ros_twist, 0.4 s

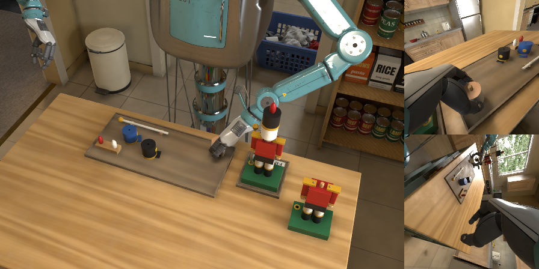R 391 -448 1091, 56 -13 -82, 24 97 0, 18, tips 15 24 125, 15 70 125, 7 43 74. L 374 176 934, -7 -45 -89, -99 17 0, 37, tips 15 -19 124, 22 -71 125, 4 -72 125. Base. Camera 1231 488 1972, -62 -27 -73, -39 92 -1

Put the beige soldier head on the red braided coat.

right_twist: {linear: {x: 0.000, y: 0.000, z: 0.000}, angular: {x: 0.00, y: 0.00, z: 0.00}}
right_gripper: {position: 0.018}
right_thumb: {thumb_x: 0.000, thumb_y: 0.000, thumb_z: 0.000}
right_index: {index_x: 0.000, index_y: 0.000, index_z: 0.000}
right_middle: {middle_x: 0.000, middle_y: 0.000, middle_z: 0.000}
left_twist: {linear: {x: 0.003, y: -0.025, z: 0.110}, angular: {x: 0.05, y: 0.00, z: 0.19}}
left_gripper: {position: 0.023}
left_thumb: {thumb_x: 0.000, thumb_y: 0.000, thumb_z: 0.000}
left_index: {index_x: 0.000, index_y: 0.000, index_z: 0.000}
left_middle: {middle_x: 0.000, middle_y: 0.000, middle_z: 0.000}
cmd_vel: {linear: {x: 0.000, y: 0.000}, angular: {z: 0.000}}
